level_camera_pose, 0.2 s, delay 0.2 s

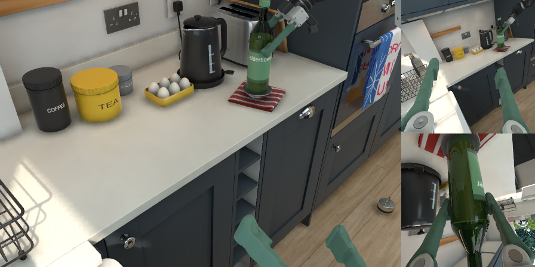R 185 478 1149, -70 67 -25, 33 0 -94, 72. L 108 359 296, -31 7 95, 87 42 26, 124. Camera 943, 0 58 82, 100 1 0
R546619537430567475533500406072 L527590324469507595587542526124

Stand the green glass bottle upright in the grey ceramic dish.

R547620537430567476533500406044
